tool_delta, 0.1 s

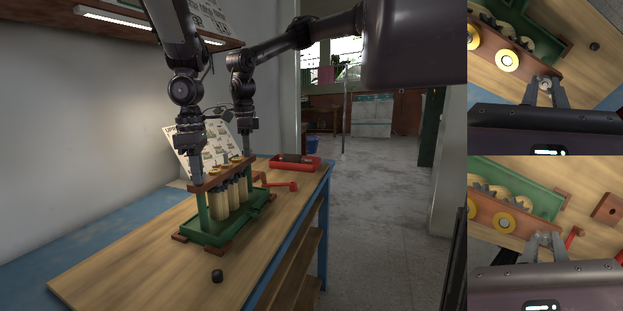R 28 192 745, 0 100 0, 5 0 100, 21. L -104 192 533, 0 100 0, -5 0 -100, 21. Base. Camera 376, -2 26 97, 100 8 0

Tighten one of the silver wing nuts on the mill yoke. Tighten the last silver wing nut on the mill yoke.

R500500500500500539479 L500500500500500538479 B500500500
